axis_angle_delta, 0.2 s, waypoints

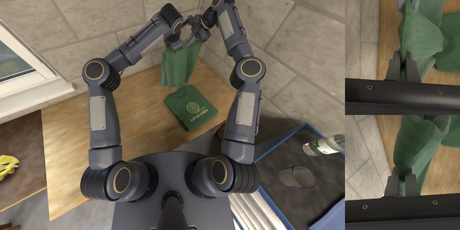R 714 -117 1174, 23 51 -83, -78 -40 -47, 8. L 676 -41 1173, 55 -10 -83, -78 -41 -47, 7. Base. Head -2 61. Camera 41 -3 1584, 48 -2 -88, -4 -100 0

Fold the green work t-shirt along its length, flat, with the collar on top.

right position: -0.1 -0.9 0.0; rotation: -0.34 0.10 -0.93 0.9; gripper: 0.6
left position: -0.1 -0.8 0.0; rotation: 0.04 0.07 -1.00 0.8; gripper: 0.4
base: 0.0 0.0 0.4
head: -0.1 0.0
